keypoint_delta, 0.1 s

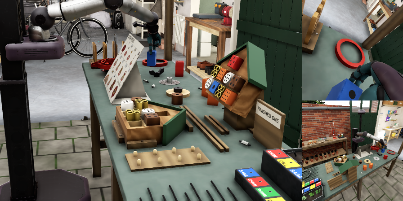R 11 430 2286, 0 100 0, 16 0 99, 43, tips 15 17 124, 23 75 125, 6 75 125, -10 40 59, -21 40 53. Base. Camera 561, 1 31 95, 100 -2 0

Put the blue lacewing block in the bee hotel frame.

R509451460499500514501500484t502522496i499488498m500489497r500501499l500501499 B500500500
